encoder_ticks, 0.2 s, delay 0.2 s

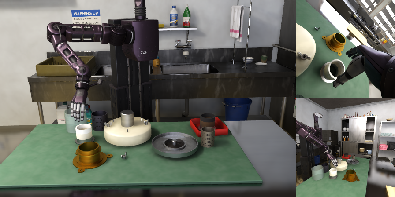R joints 54 105 -97 124 21 -43 96, 300 -454 139, 0 0 -100, 82 -57 0, 81, tips 13 -10 103, 18 88 104, 3 89 105, -11 89 102, -24 87 86. Torso joints 751. Base. Camera 1440 -785 601, -82 48 -32, 51 86 -2
2658,3242,949,3462,2286,1564,3144,81,13,-10,103,18,88,104,3,89,105,-11,89,102,-24,87,86,751,0,0,2048

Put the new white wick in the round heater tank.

2656,3201,894,3421,2206,1575,3221,81,13,-10,103,18,88,105,3,89,106,-11,89,102,-24,87,86,751,0,0,2048
